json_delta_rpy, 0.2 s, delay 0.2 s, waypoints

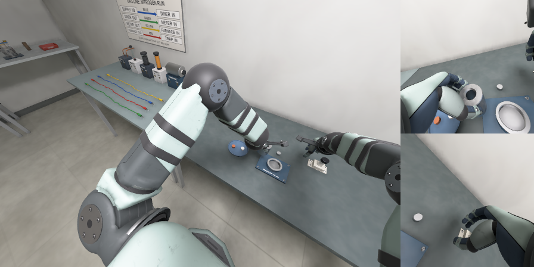R 675 -153 103, 1 3 -100, 99 -16 1, 31, tips 13 17 105, 20 61 105, 5 61 105, -8 34 56. L 597 15 105, 23 -45 -86, -89 -46 -1, 42, tips 13 -12 105, 17 -67 105, 2 -66 106, -11 -59 102. Camera 121 46 610, 54 39 -75, 58 -81 0

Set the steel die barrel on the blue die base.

{"right": {"position": {"x": -0.2, "y": 0.3, "z": 0.3}, "rotation": {"roll": -0.1, "pitch": 0.0, "yaw": 0.0}, "thumb": {"thumb_x": 0.1, "thumb_y": -0.2, "thumb_z": 0.0}, "index": {"index_x": 0.0, "index_y": -0.4, "index_z": 0.2}, "middle": {"middle_x": 0.3, "middle_y": 0.4, "middle_z": -0.2}, "ring": {"ring_x": -0.3, "ring_y": 0.0, "ring_z": 0.2}}, "left": {"position": {"x": -12.6, "y": -39.4, "z": -2.8}, "rotation": {"roll": -0.1, "pitch": 0.0, "yaw": 2.4}, "grip": 0.34, "thumb": {"thumb_x": 3.4, "thumb_y": -36.6, "thumb_z": -12.1}, "index": {"index_x": -0.5, "index_y": 22.5, "index_z": -5.8}, "middle": {"middle_x": 1.6, "middle_y": 13.5, "middle_z": -3.2}, "ring": {"ring_x": 0.4, "ring_y": 2.9, "ring_z": -0.7}}}
